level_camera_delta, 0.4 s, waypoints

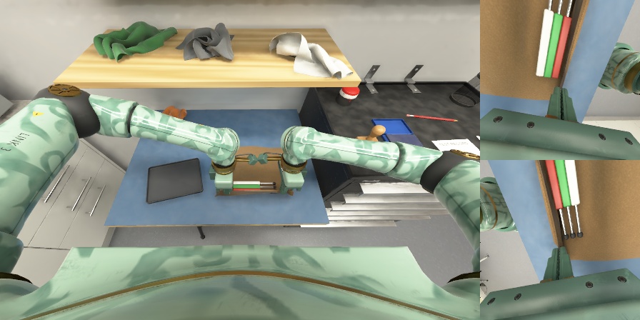R 149 518 205, 0 98 -21, -1 21 98, 2. L -46 524 204, 0 98 -21, 0 -21 -98, 2. Base. Head 0 58. Camera 1383, 0 85 53, 100 0 0

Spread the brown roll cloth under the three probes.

R500498507493500500498 L500497507493500500498 B500500500
